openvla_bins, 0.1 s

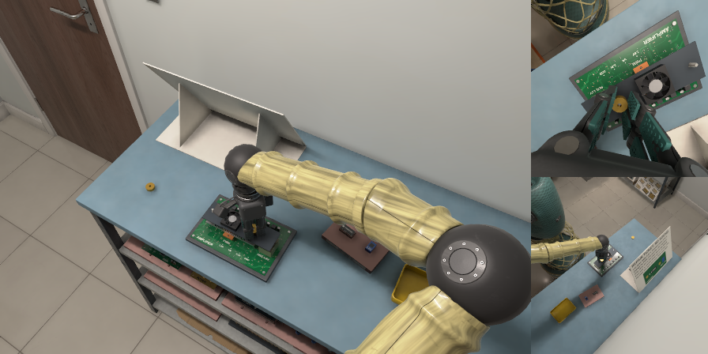R -29 119 1062, 4 61 79, -24 -76 60, 21. Base. Camera 997, -3 -61 -79

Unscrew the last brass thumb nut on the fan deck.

128 128 128 125 104 96 37 128 128 128
